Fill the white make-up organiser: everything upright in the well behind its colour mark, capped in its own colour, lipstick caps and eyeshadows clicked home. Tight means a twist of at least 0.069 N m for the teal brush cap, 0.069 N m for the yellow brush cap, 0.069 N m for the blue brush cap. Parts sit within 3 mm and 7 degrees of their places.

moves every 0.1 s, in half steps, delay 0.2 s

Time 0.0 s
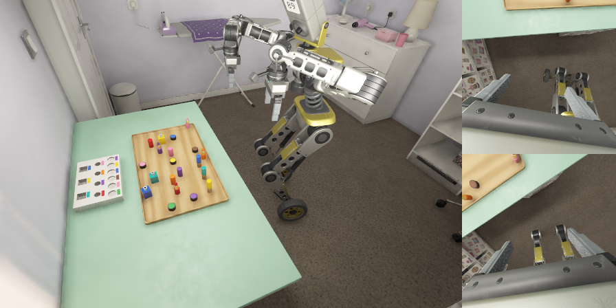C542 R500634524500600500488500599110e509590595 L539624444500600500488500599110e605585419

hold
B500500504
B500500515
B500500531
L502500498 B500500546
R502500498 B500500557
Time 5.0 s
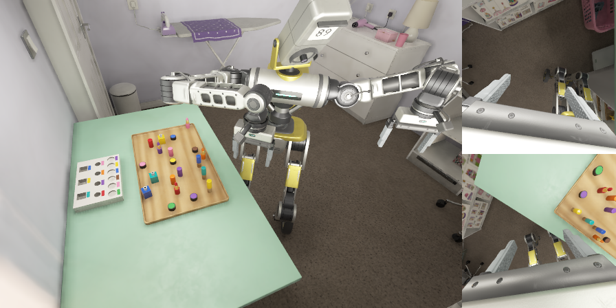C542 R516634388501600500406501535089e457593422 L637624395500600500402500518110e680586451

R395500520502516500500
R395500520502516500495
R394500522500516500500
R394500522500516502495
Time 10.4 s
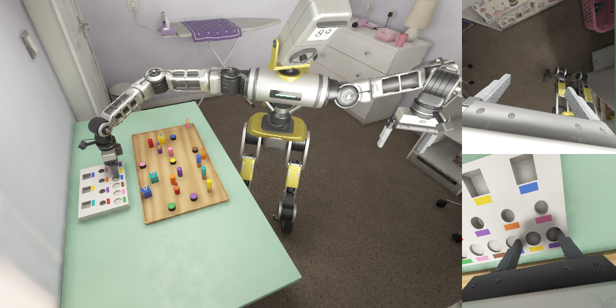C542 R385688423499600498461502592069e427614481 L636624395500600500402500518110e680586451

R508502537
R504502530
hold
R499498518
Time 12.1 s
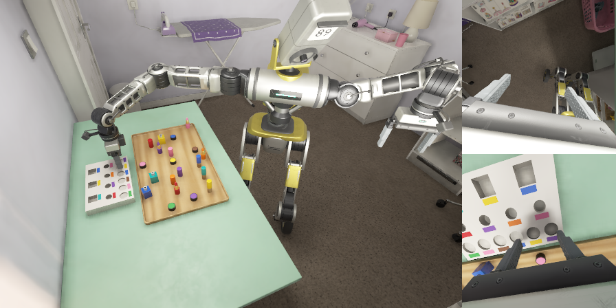C542 R388681430500600500461500592070e427613489 L637624395500600500402500518110e680586450

R580468439500520500496
R586484435500520498500
R588496433500520498496
R590500433500520500500
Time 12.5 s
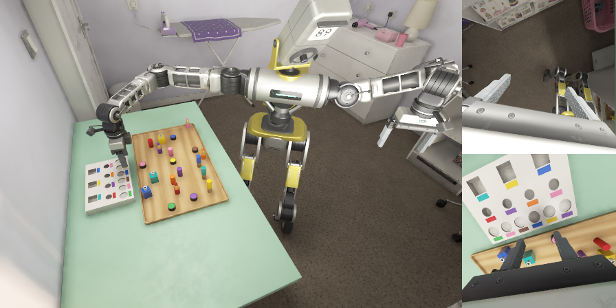C542 R401671420499600500473500596058e427612487 L637624395500600500402500518110e680586450

R590500433500518500496
R588500433500518500500e502496440
R586500433500520498496e506494434
R588500433500520498500e508496430
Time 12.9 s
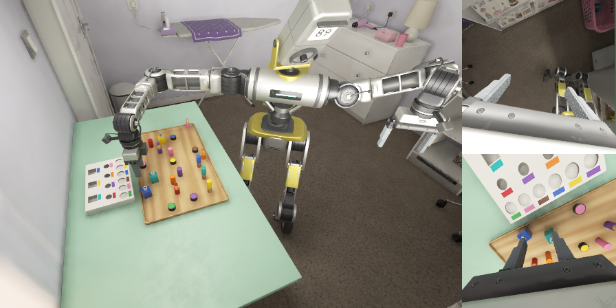C542 R420670405499600500487500599050e427613477 L637624395500600500402500518110e680586451

R588502433500520500497e514500427
R584504435498520500500e518500427
R574508442498518500500
R548518463500512500500
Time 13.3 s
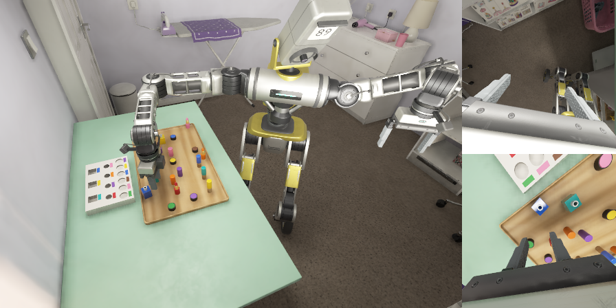C542 R439671390500600500501500600043e429612462 L637624395500600500402500518110e680586450

R523526481500506500500
R506518494
hold
R500500500
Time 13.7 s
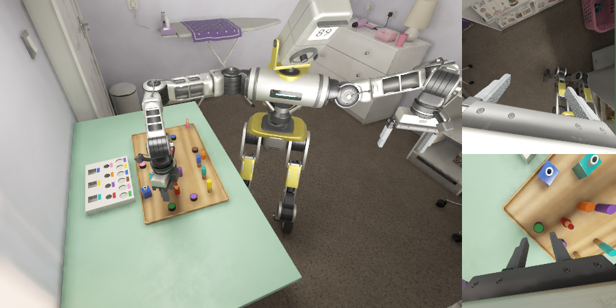C542 R450674382500600500511500599043e432613451 L637624395500600500402500518110e680586450

hold
R500502500
R500508502
R500518502
R500534500
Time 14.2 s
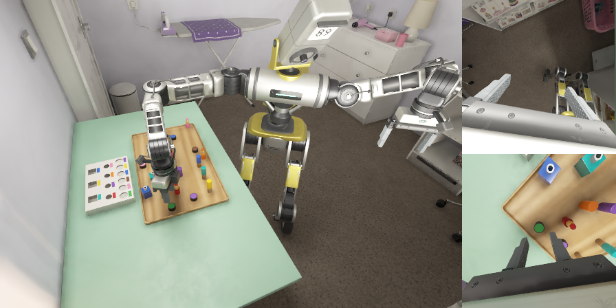C542 R450675381500600500511500599043e432613451 L637624395500600500402500518110e680586450

R500548500
R500554500
R500552500
R500540500
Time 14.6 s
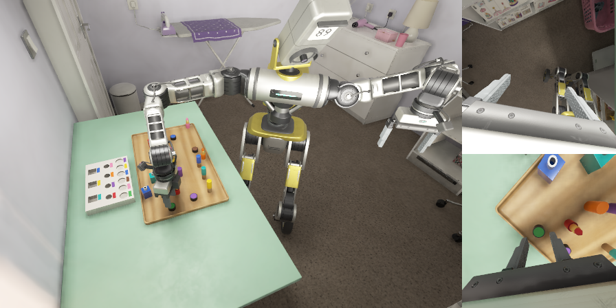C542 R450683382500600500511500599043e432616451 L637624395500600500402500518110e680586451

R500524500
R500510498
R500504500
hold
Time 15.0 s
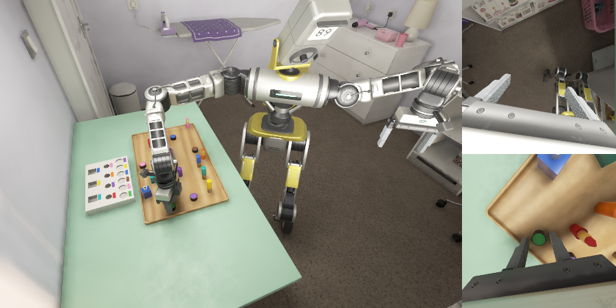C542 R450691382500600500511500599043e433619450 L637624395500600500402500518110e680586450

R500500500500500500460
R500500500500500500460
R500500500500500500462
hold
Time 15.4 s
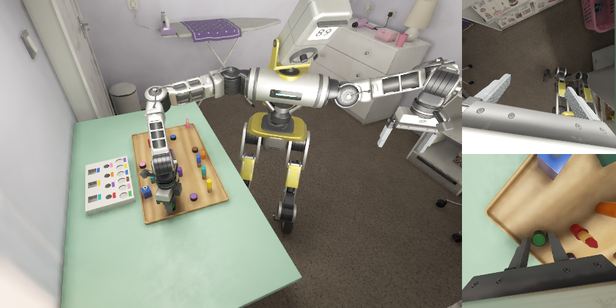C542 R450691382500600500511500599028e433619450 L637624395500600500402500518110e680586450

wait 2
R500484500
R496466502
R478444505
R455434507
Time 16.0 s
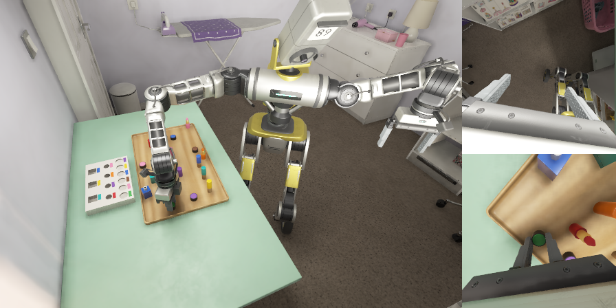C542 R450689382500600500511500599026e433619450 L637624395500600500402500518110e680586450

R431438512
R411454517
R399472518
R395488518
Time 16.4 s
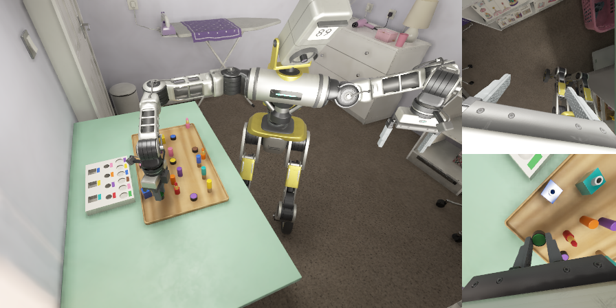C542 R439676384500600500511500599026e431615454 L637624395500600500402500518110e680586450

R393498518
R397506520e498498502
R409526517e502502496
R427542512e505510488
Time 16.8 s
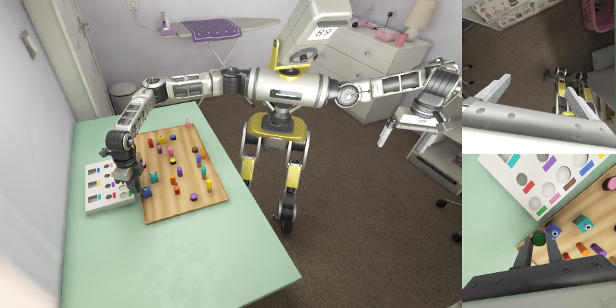C542 R416674388500600500511500599026e430614459 L637624395500600500402500518110e680586451

R459546508500500500500
R488536501
R500520500
hold
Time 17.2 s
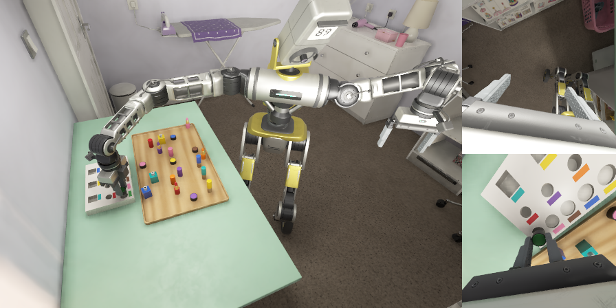C542 R403682391501600500511500599026e430615457 L636624395500600500402500518110e680586450

R500502500
hold
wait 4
R500504498
R500512498
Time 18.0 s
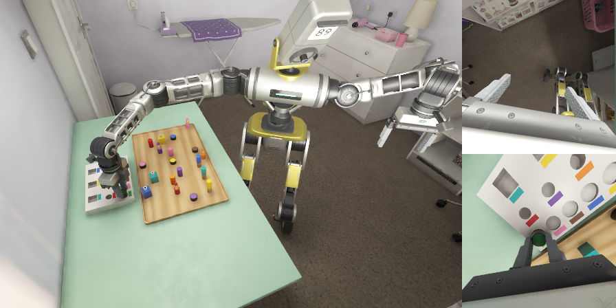C542 R403684390500600500511500599026e430616456 L637624395500600500402500518110e680586450

R500516500
R500510500
hold
hold
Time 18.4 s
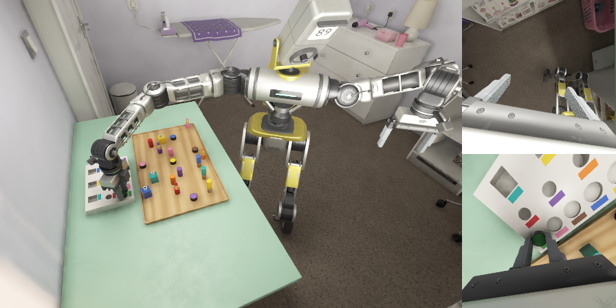C542 R403686390500600500511500599026e431617456 L637624395500600500402500518110e680585450

R500512500
R500524500
R500536502
R500546502
R500548502
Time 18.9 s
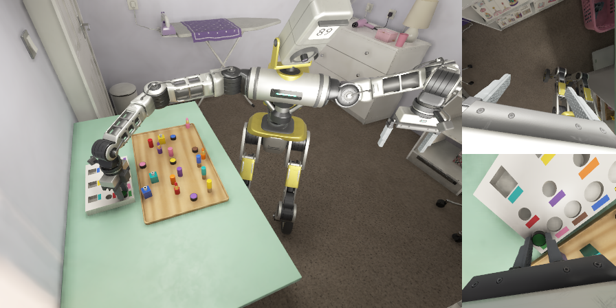C542 R403686390500600499511501599026e431618455 L637624396500600500402500518110e680585450

hold
hold
hold
R500520500
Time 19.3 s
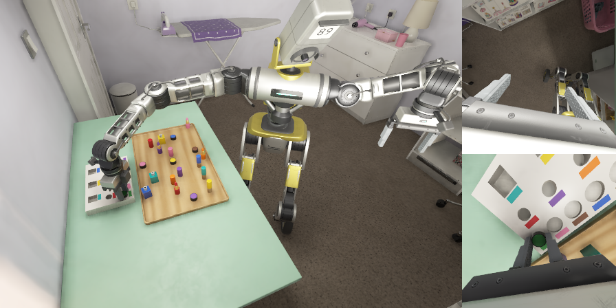C542 R403687390500600500511501599027e431618455 L637624396500600500402500518110e680586450

R500500500
R500494500
hold
hold
hold
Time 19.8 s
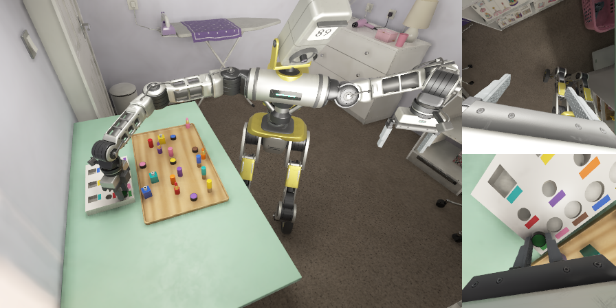C542 R403687390500600500511500599026e431618456 L636624395500600500402500518110e680586450

R500494498500500500510
hold
hold
hold
R500502502
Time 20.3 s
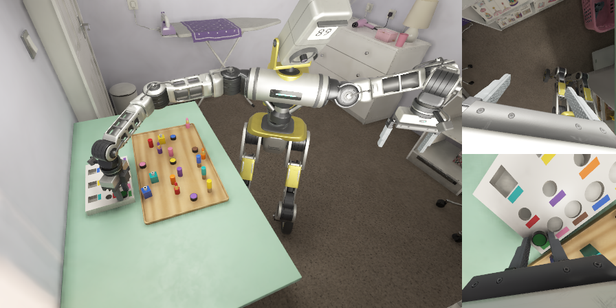C542 R403686390500600500511500599036e431617456 L637623395500600500402500518110e680585450

hold
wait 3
R500488500500502500500
R500472504500504500500
R501454518500512500500
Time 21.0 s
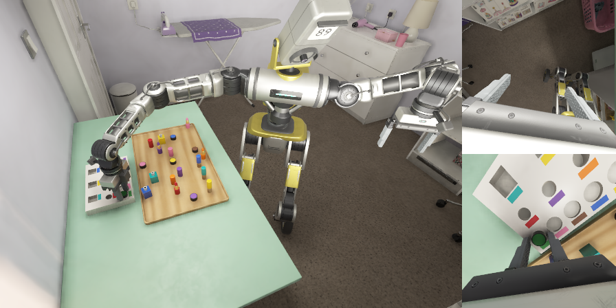C542 R403686390500600500511500599036e431617456 L637624395500600500402500518110e680585450

R504444538500520500503
R506446564500526500500
R507458583500528500500
R506474593500528500500
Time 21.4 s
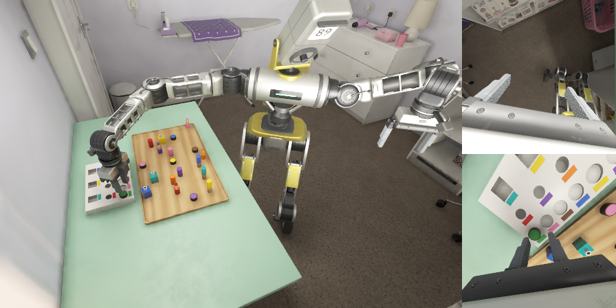C542 R404677394500600500519500598036e429614462 L637624395500600500402500518110e680585450

R508488597500528498500
R510496597500528498500
R510500597500528500500
R509506589502526500503e513500585
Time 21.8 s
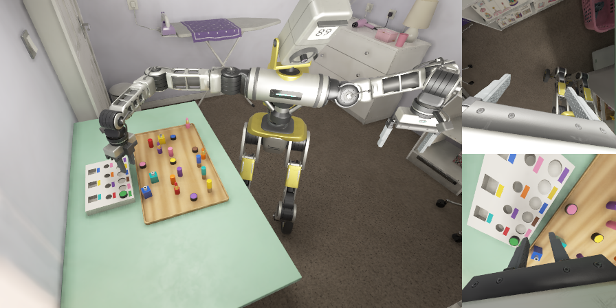C542 R406671413500600500539500592039e427612483 L637624395500600500402500518110e680585450

R507514577502524498500e514502569
R503520548500516498500e509502543
R501522522e503500518
R500516506500502500500e500500502
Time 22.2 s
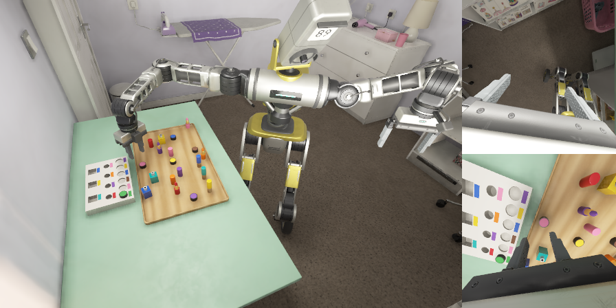C542 R408672432500600500557500582042e430612501 L637624395500600500402500518110e680586451

Re498500498
hold
hold
R500508498
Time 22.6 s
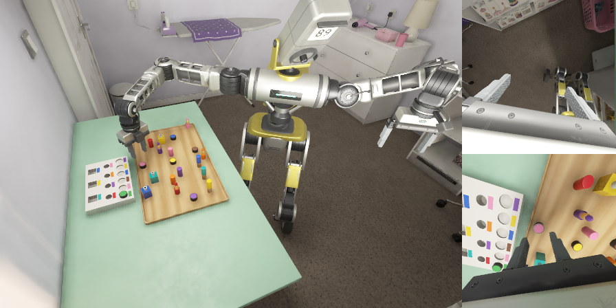C542 R408675435500600500559500580042e431612503 L637624395500600500402500518110e680586451

R500520498
R500536500
R500548500
R500552500
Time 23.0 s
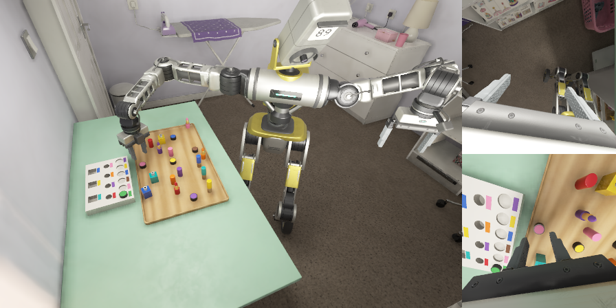C542 R408678435500600500559500580042e430612503 L637624395500600500402500518110e680586451

R500550500
R500540500
R500526500
R500510500
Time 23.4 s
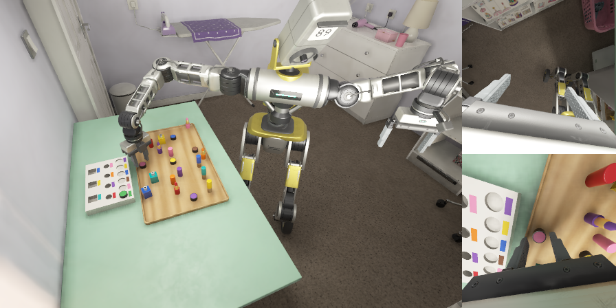C542 R408689435500600500559500581042e430612501 L637624395500600500402500518110e680586451

hold
hold
R500502500500500500460
R500502500500500500460
R502502502502500500472
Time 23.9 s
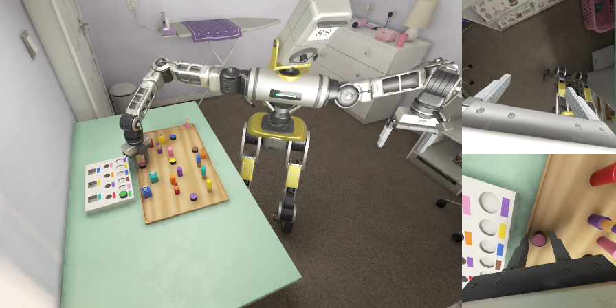C542 R408691435500600500559500581042e429612500 L637624395500600500402500518110e680586451

hold
hold
hold
R500486500
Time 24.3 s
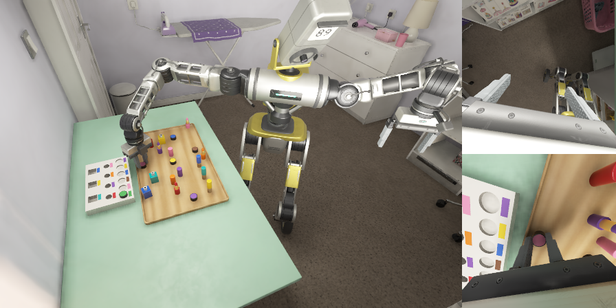C542 R408691435499600500559500580026e429612500 L637624395500600500402500518110e680586450

R498468496500500498500
R495442478
R491428457
R484434431
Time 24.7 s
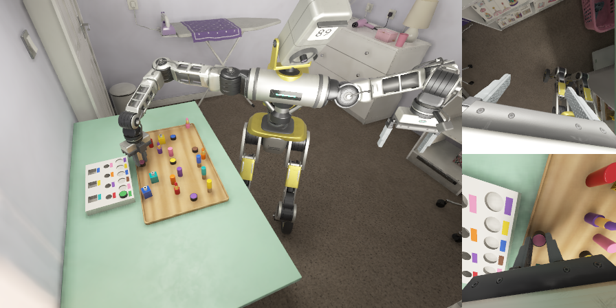C542 R408686435500600500559500580026e430612500 L637624395500600500402500518110e680586450

R479454411
R476476396
R476496394e497500390 Le500500500
R478522404
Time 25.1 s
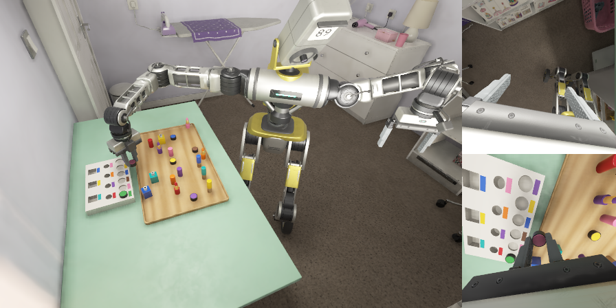C542 R404674419501600500559499580026e427612489 L637624395500600500402500518110e680586451

R481540423
R489548457
R495540486
R500524500
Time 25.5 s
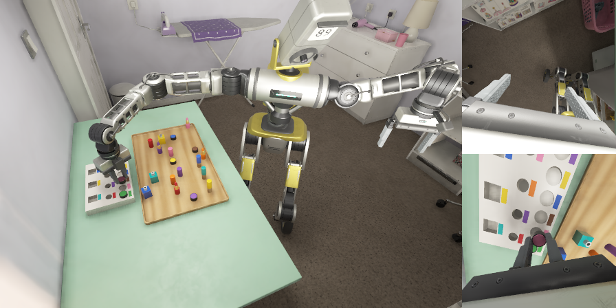C542 R400679400501600501559499581026e428613467 L637624395500600500402500518110e680586451

hold
hold
hold
hold
hold
